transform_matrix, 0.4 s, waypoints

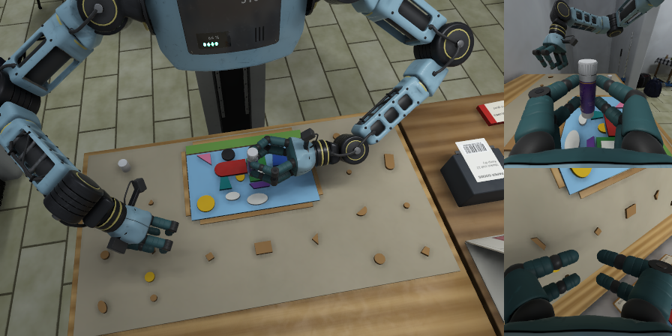R 458 -207 95, 15 46 -87, 33 81 49, 20, tips 19 -18 109, 19 18 109, -19 19 109, -19 -19 109. L 319 7 131, -1 -100 1, -100 1 -1, 17, tips 19 16 130, 19 -17 131, -19 -17 130, -19 16 130. Base. Camera 723 -53 805, -50 7 -86, 17 99 -2
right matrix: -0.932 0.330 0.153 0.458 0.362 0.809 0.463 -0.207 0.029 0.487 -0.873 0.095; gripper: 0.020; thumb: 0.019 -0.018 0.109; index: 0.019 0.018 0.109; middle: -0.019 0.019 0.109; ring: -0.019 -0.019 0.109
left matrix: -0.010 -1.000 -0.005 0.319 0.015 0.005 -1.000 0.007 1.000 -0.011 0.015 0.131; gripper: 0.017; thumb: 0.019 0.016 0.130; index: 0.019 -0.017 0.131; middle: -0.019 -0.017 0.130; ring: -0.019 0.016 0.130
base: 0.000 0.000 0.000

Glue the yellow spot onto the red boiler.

right matrix: -0.984 0.047 0.172 0.494 0.082 0.976 0.201 -0.241 -0.158 0.212 -0.964 0.074; gripper: 0.021; ring: -0.019 -0.018 0.109
left matrix: -0.011 -1.000 -0.006 0.318 0.016 0.006 -1.000 0.007 1.000 -0.011 0.016 0.131; gripper: 0.002; thumb: 0.019 -0.008 0.118; index: 0.019 0.020 0.108; middle: -0.019 0.019 0.109; ring: -0.019 -0.019 0.109
